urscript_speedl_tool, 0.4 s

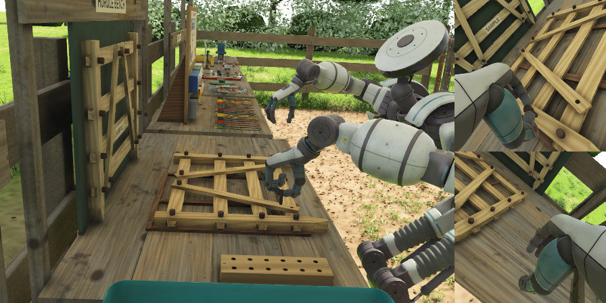R 267 429 1970, 1 100 0, -98 1 -19, 52, tips 21 22 153, 30 94 155, 5 94 155. L 177 481 1180, -3 100 1, 85 3 -53, 4, tips 24 -40 133, 27 -73 135, 8 -55 81. Base. Camera 588, 1 29 96, 100 -5 0

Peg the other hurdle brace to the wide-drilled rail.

speedl(in_tool([0.000, 0.000, 0.000, 0.00, 0.00, 0.00]), a=5) # right
rq_move(144) # right
set_thumb([0.000, 0.000, 0.000]) # right
set_index([0.000, 0.000, 0.000]) # right
set_middle([0.000, 0.000, 0.000]) # right
speedl(in_tool([0.196, -0.004, 0.015, 0.00, 0.00, 0.00]), a=5) # left
rq_move(255) # left
set_thumb([0.000, 0.000, 0.000]) # left
set_index([0.000, 0.000, 0.000]) # left
set_middle([0.000, 0.000, 0.000]) # left
set_base([0.000, 0.000, 0.000])
